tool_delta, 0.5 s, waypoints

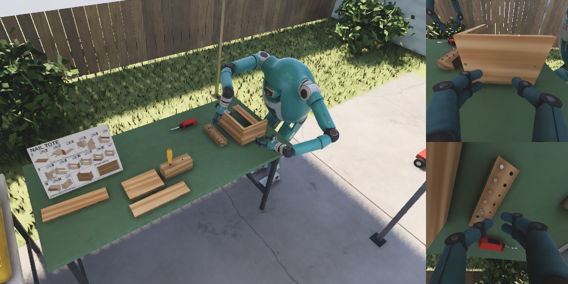R 87 1218 1504, -25 97 -4, -42 -15 -89, 14, tips 0 -16 145, 12 15 146, -12 15 146. L 388 1276 1419, -57 26 78, 81 4 58, 50, tips 0 34 145, 12 -33 146, -12 -33 146. Base. Camera 1359, 3 68 73, 100 -5 0

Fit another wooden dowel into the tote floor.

R497501570495496488501t500500500i500500500m500500501 L500500500500500500501t500500500i500499500m500500500 B500500500
